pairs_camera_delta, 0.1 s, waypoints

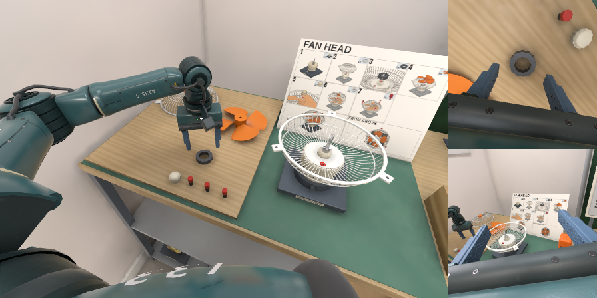R 423 11 113, -12 -65 75, 99 -15 4, 110. L -60 -14 598, 1 71 70, -99 10 -8, 72. Base. Head 23 45. Camera 1342, 0 -71 -70

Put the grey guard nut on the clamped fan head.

R: position x=+0 y=+0 z=+0 | L: position x=-1 y=+31 z=+31 rotation rx=-0.1 ry=+0.3 rz=+0.0 | base forward=+1 left=+0 turn_left=+0.0 | head pan=-1.0 tilt=-0.1
